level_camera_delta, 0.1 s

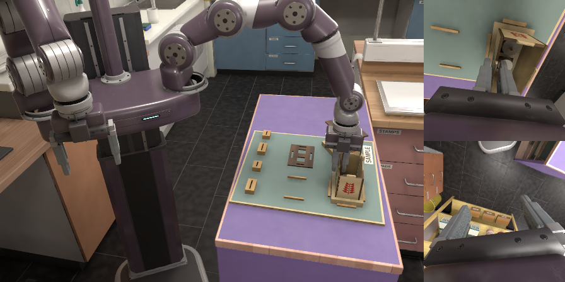R -284 439 619, 0 100 0, 96 0 28, 94. L 330 671 858, 0 100 -1, 96 0 -28, 16. Base. Camera 773, -4 55 84, 100 7 0

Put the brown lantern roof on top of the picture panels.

R501500500 L500496500 B500500500
